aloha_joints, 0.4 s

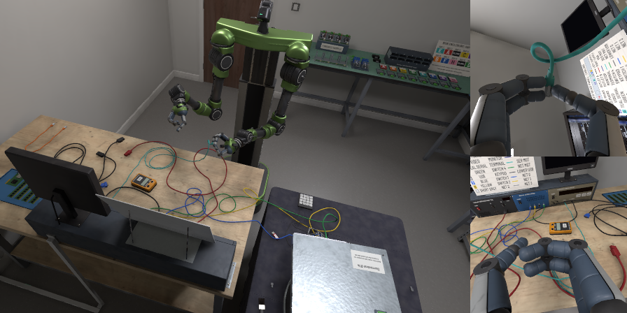R joints 41 1 136 69 -96 65, 521 -371 1115, 90 -9 -42, -10 -99 0, 3, tips 0 -42 145, 12 -21 103, -12 -22 103. L joints -29 3 110 -18 -25 -24, 603 -101 1148, 57 -67 47, 77 23 -60, 7, tips 0 13 129, 12 -12 130, -12 -11 130. Torso joints 615. Base. Camera 1614 189 2107, -70 -12 -70, -25 97 8
[-0.504, 0.053, 1.924, -0.312, -0.444, -0.421, 0.06, 0.000, 0.013, 0.129, 0.012, -0.012, 0.130, -0.012, -0.011, 0.130, 0.713, 0.024, 2.382, 1.198, -1.678, 1.143, 0.03, 0.000, -0.042, 0.145, 0.012, -0.021, 0.103, -0.012, -0.022, 0.103, 0.615, 0.000, 0.000, 0.000]

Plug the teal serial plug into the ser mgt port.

[-0.504, 0.053, 1.924, -0.311, -0.445, -0.421, 0.00, 0.000, 0.006, 0.125, 0.012, -0.004, 0.125, -0.012, -0.005, 0.126, 0.714, 0.024, 2.382, 1.198, -1.678, 1.143, 0.03, 0.000, -0.042, 0.145, 0.012, -0.022, 0.103, -0.012, -0.022, 0.102, 0.615, 0.017, 0.128, 0.000]
